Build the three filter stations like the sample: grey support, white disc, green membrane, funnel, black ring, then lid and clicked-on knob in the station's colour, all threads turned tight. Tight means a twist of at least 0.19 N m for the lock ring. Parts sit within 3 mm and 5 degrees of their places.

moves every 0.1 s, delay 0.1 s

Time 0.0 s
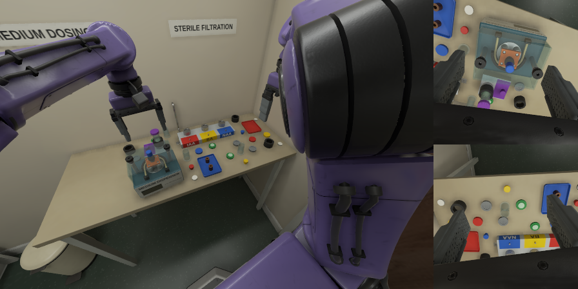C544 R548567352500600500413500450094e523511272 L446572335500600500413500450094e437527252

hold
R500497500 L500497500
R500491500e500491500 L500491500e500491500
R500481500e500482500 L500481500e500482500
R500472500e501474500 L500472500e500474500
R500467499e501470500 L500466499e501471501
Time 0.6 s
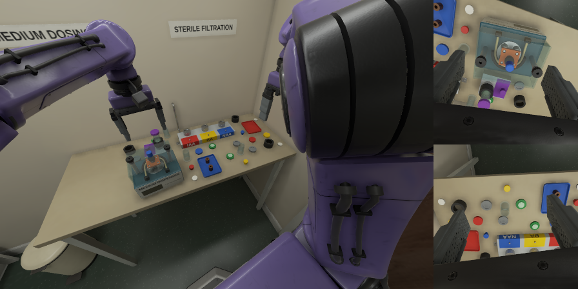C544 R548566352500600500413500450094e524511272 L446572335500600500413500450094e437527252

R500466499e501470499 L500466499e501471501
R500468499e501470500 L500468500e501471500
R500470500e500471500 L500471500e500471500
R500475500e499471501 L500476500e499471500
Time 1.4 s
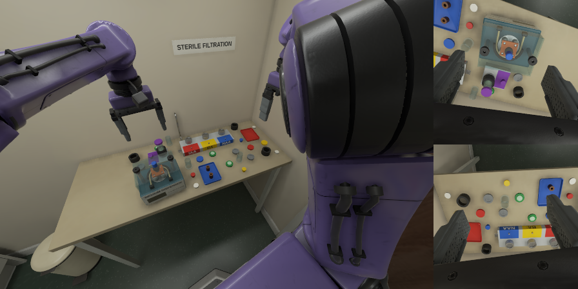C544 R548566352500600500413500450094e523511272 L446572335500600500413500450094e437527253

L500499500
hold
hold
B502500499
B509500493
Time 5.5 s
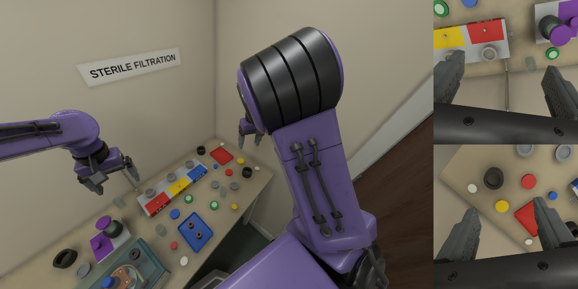C544 R534614362500600500402500479065e518519291 L421606308500600501411500455094e417517231

R481575481501513500500e496518525 L478535474
R484575478500513500500 L487521484
R487575476500513500500
R489575475500513500500
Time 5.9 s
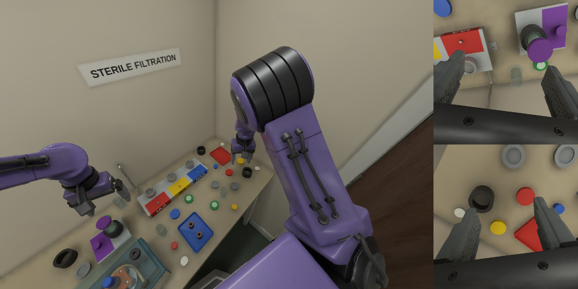C544 R528638358500600500400500494065e518524299 L413619299500600500410500457094e411518228

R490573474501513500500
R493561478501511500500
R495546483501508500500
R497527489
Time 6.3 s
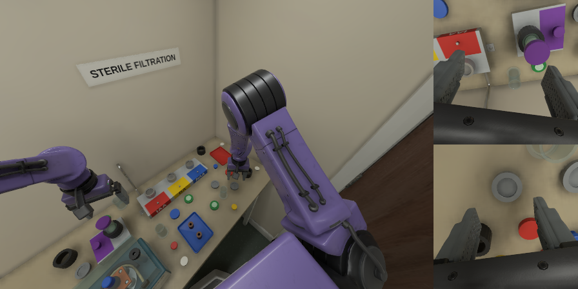C544 R524660350501600500400500507065e515534308 L412620298500600500410500457094e411518228

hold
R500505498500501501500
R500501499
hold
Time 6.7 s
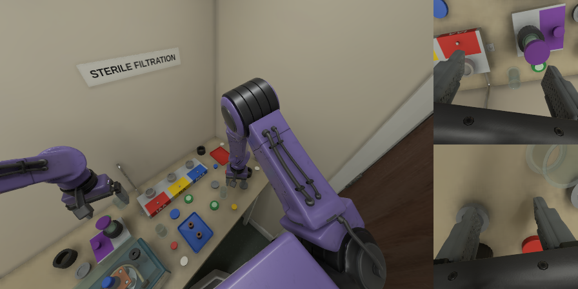C544 R523667348500600500401500511065e515537311 L412620298500600500410500457094e411518228

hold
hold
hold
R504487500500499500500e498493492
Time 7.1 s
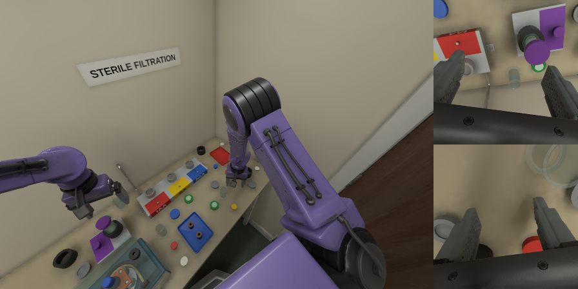C544 R523667348500600500401500512065e516537311 L412620298500600500410500457094e411519228

R511475501500497500500
R527465503500492500500
R543467505500487500500
R554490505500483500500
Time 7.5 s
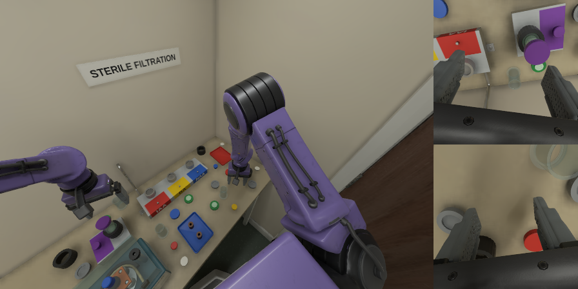C544 R526662348500600500400500509065e517533308 L412620298500600500410500457094e411518228

R557516506500482500500
R548531505500485499500
R535532505500489499500
R520521502
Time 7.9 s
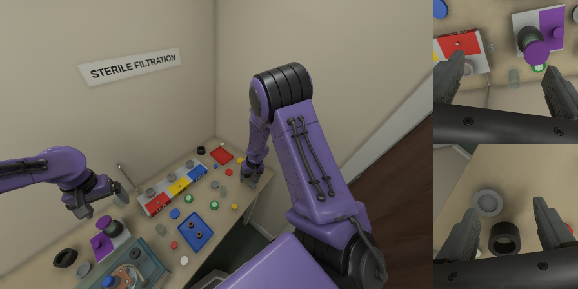C544 R542662350499600500400499491065e530532315 L412620298500600500410500457094e411519228

R509511500
R503503499
hold
hold
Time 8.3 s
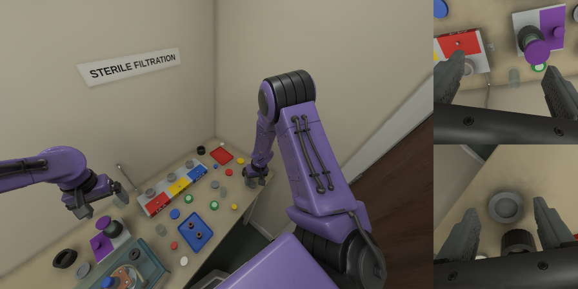C544 R547667350500600500401500486065e535535319 L412620298500600500410500457094e411518228

hold
hold
R500508501
R500515501
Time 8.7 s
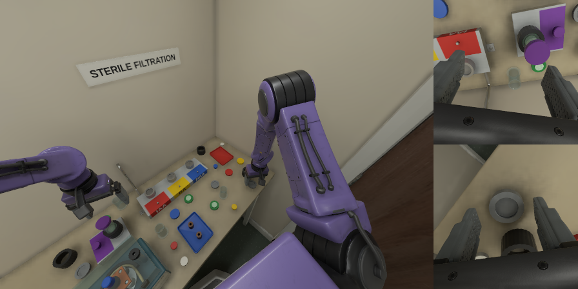C544 R547667350500600500401500486065e535535319 L412620298500600500410500457094e411518228

R500519501
R500516501
R500511501
hold
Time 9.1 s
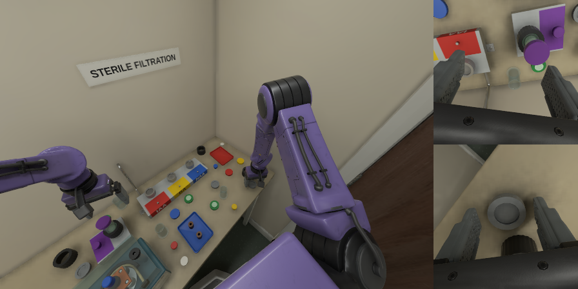C544 R547672351500600500401500486065e536539322 L412620298500600500410500457094e411518228

hold
R499500499500500500475
hold
hold
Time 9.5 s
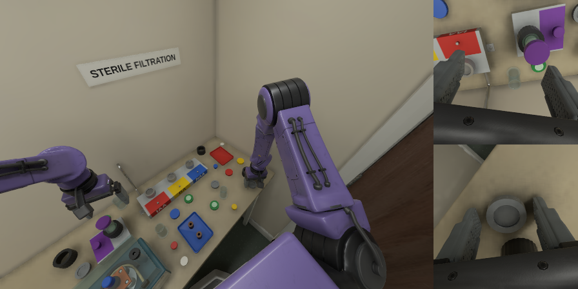C544 R547673351500600500401500486064e536540322 L412620298500600500410500457094e411518228

hold
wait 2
R494484502500499500500
R486468504500497500500
R474451508500495500500e470470468
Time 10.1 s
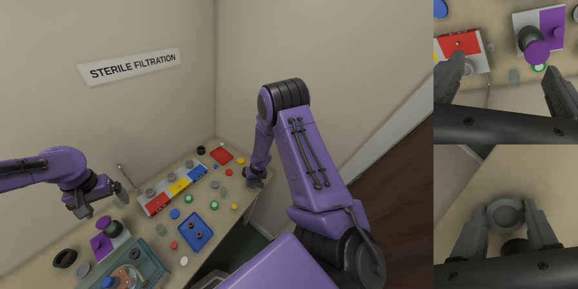C544 R547673351500600500401500486044e536540322 L412620298500600500410500457094e411518228

R464444510500493500500e463470461
R451450514500491500500
R440461517500490500500
R432475521499488500500
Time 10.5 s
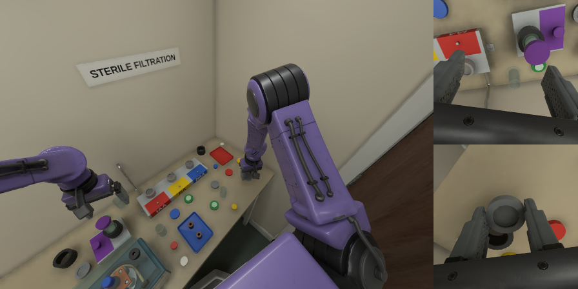C544 R537657354500600501402500480044e526531312 L412620298500600500410500457094e411519228

R427485522499487500500
R424492523500487500500
R423494522500487501500
R422495522500487501500e480520502
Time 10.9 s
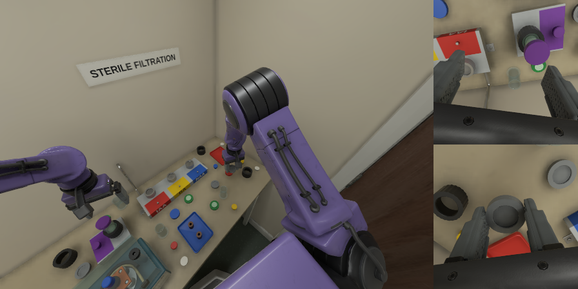C544 R516651360501600500406500467044e514532306 L412620298500600500410500457094e411518228

R423495522500486501500e488520508
R423495523500486501500e489524511
R424495523501486501500e490528514
R423494523501487501500e489534515
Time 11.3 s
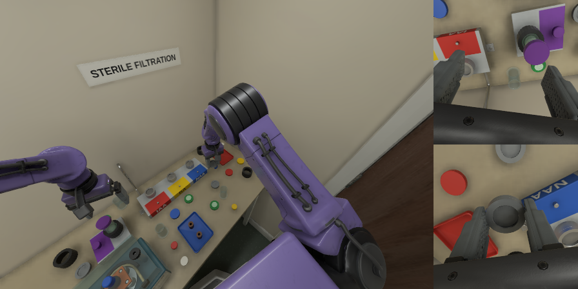C544 R492649368500600500411500454044e509539307 L412620298500600500410500457094e411518228

R425494522501487500500
R436495519501489500500
R450496515500491501500
R469498510
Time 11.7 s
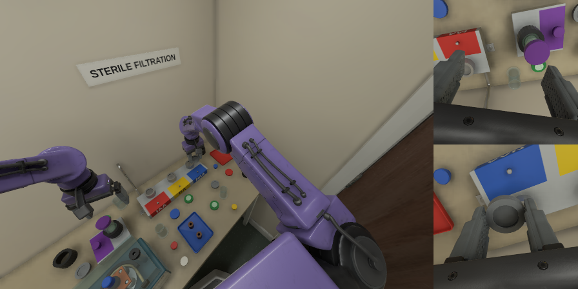C544 R469648374501600500419500442044e505550311 L412620298500600500410500457094e411518228

hold
hold
R499499500501500500500
hold
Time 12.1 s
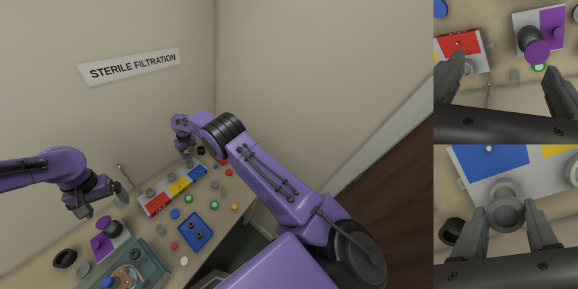C544 R462647377500600500421500438044e504557313 L412620298500600500410500457094e411518228

hold
R500500500
R500502500
R501511501
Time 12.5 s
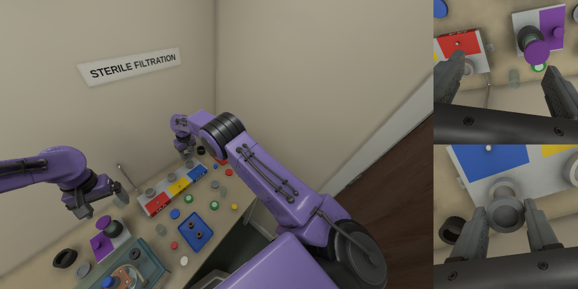C544 R461647377500600501421500438044e503556313 L412620298500600500410500457094e411518228

R501521502
R501528502
R501530502
R500525501
